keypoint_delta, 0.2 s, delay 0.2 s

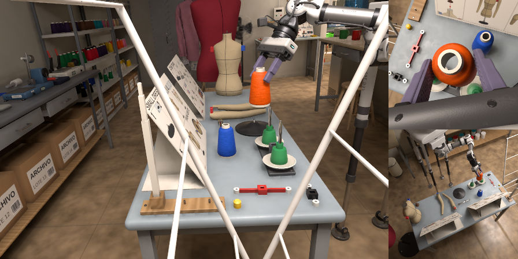R 188 188 840, -55 79 -27, -46 -1 89, 54. Base. Camera 467, -3 38 92, 100 8 0

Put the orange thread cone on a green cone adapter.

R536505427502500504506500484 B500500500
